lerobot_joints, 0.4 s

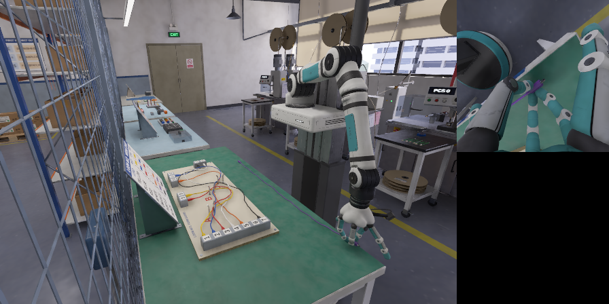R joints -73 66 89 0 25 77, 221 528 829, 0 0 -100, 100 -7 0, 9, tips 0 -12 145, 105 -34 135, 7 10 146, -7 10 146, -105 -34 136. Torso joints 856. Base. Camera 883 986 1443, -36 -86 -36, -92 40 -4
{"j1.pos": -73.1, "j2.pos": 66.1, "j3.pos": 88.5, "j4.pos": -0.2, "j5.pos": 25.0, "j6.pos": 77.2, "grip.pos": 5, "thumb_x.pos": 0.0, "thumb_y.pos": -11.9, "thumb_z.pos": 145.3, "index_x.pos": 105.3, "index_y.pos": -34.0, "index_z.pos": 135.3, "middle_x.pos": 7.3, "middle_y.pos": 9.9, "middle_z.pos": 145.6, "ring_x.pos": -7.4, "ring_y.pos": 10.2, "ring_z.pos": 145.6, "little_x.pos": -105.3, "little_y.pos": -34.2, "little_z.pos": 135.9, "t1.pos": 855.7, "forward.pos": 0.0, "left.pos": 0.0, "turn_left.pos": 0.0}

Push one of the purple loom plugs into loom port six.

{"j1.pos": -73.0, "j2.pos": 63.0, "j3.pos": 90.5, "j4.pos": -0.2, "j5.pos": 26.2, "j6.pos": 77.1, "grip.pos": 0, "thumb_x.pos": 0.0, "thumb_y.pos": -2.9, "thumb_z.pos": 140.3, "index_x.pos": 94.7, "index_y.pos": -30.9, "index_z.pos": 142.1, "middle_x.pos": 2.3, "middle_y.pos": 2.9, "middle_z.pos": 141.6, "ring_x.pos": -2.4, "ring_y.pos": 3.2, "ring_z.pos": 141.6, "little_x.pos": -99.3, "little_y.pos": -32.2, "little_z.pos": 140.9, "t1.pos": 855.8, "forward.pos": -0.1, "left.pos": 0.0, "turn_left.pos": 0.0}
